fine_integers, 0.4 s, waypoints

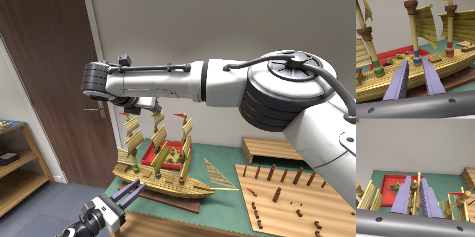R 658 0 451, 78 -37 -50, -43 -90 -1, 20. L 587 83 141, 74 -67 -9, -67 -74 0, 30. Base. Camera 161 -14 624, 91 -14 -40, -15 -99 0
65807,26,45121,24881,-5688,14314,1977,58728,8315,14122,18769,-7262,17184,2955,0,0,0

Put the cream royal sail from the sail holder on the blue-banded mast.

65800,38,44171,24880,-5686,14320,2,58727,8318,14122,18767,-7264,17188,2955,24,6,3
